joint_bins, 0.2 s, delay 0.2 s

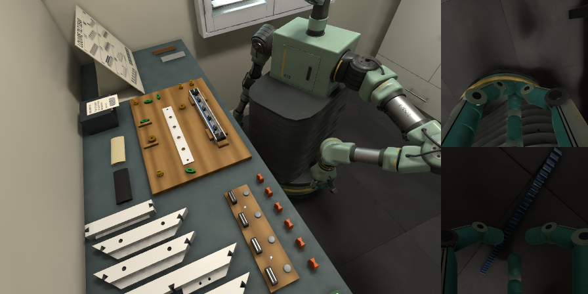R joints -19 22 -10 49 44 -36 -79, 74 -397 30, 0 0 -100, 27 96 0, 31, tips 0 -23 132, 20 12 133, -20 12 132. L joints 87 63 -125 138 -143 79 50, 290 288 464, 0 0 -100, 99 -16 0, 0, tips 0 8 147, 7 -2 147, -6 -3 147. Torso joints 25. Base. Camera 891 413 1368, -41 -50 -77, -71 70 -8

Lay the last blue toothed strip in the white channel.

137 126 123 108 138 139 112 55 128 128 128 128 128 128 128 128 128 128 128 128 128 128 128 128 0 128 128 128 128 128 128 128 128 128 128 128 128 128
